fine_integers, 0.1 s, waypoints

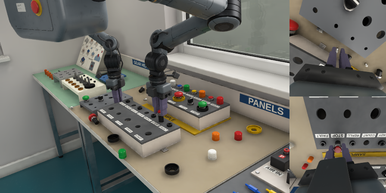R 308 -103 108, 0 0 -100, 8 100 0, 27. L 387 249 53, 0 0 -100, 98 21 0, 14. Base. Camera -474 -803 601, 66 66 -37, 67 -73 -10
30823,-10307,10847,-1230,-31352,-53,2739,38669,24949,5297,19725,24422,-64,1439,0,0,0

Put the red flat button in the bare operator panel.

30834,-10308,9559,-1236,-31348,-297,50,38647,24928,5349,19718,24297,-203,1439,71,26,-7
